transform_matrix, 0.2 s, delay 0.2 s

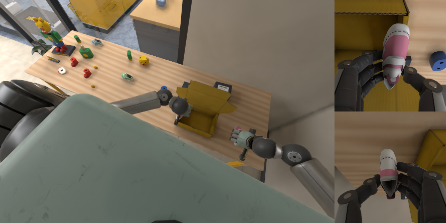R 447 -235 150, 43 7 -90, -16 99 0, 25, tips 0 -23 145, 23 19 146, 0 20 146, -23 18 146. L 466 105 134, 43 1 -90, -1 100 1, 22, tips 0 23 145, 23 -19 146, 0 -17 146, -23 -15 146. Base. Camera 109 28 849, 37 20 -91, 47 -88 0
right matrix: -0.891 -0.157 0.427 0.447 -0.140 0.988 0.071 -0.235 -0.433 0.004 -0.901 0.150; gripper: 0.025; thumb: 0.000 -0.023 0.145; index: 0.023 0.019 0.146; middle: 0.000 0.020 0.146; ring: -0.023 0.018 0.146
left matrix: -0.902 -0.012 0.432 0.466 -0.008 1.000 0.012 0.105 -0.432 0.007 -0.902 0.134; gripper: 0.022; thumb: 0.000 0.023 0.145; index: 0.023 -0.019 0.146; middle: 0.000 -0.017 0.146; ring: -0.023 -0.015 0.146
base: 0.000 0.000 0.000

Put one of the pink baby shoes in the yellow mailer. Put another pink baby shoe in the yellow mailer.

right matrix: -0.890 -0.155 0.429 0.446 -0.140 0.988 0.066 -0.236 -0.434 -0.002 -0.901 0.151; gripper: 0.010; thumb: 0.000 -0.012 0.142; index: 0.023 0.013 0.144; middle: 0.000 0.011 0.143; ring: -0.023 0.016 0.146
left matrix: -0.901 -0.011 0.433 0.482 -0.008 1.000 0.009 0.047 -0.433 0.005 -0.901 0.128; gripper: 0.008; thumb: 0.000 0.012 0.142; index: 0.023 -0.014 0.144; middle: 0.000 -0.010 0.143; ring: -0.023 -0.011 0.144
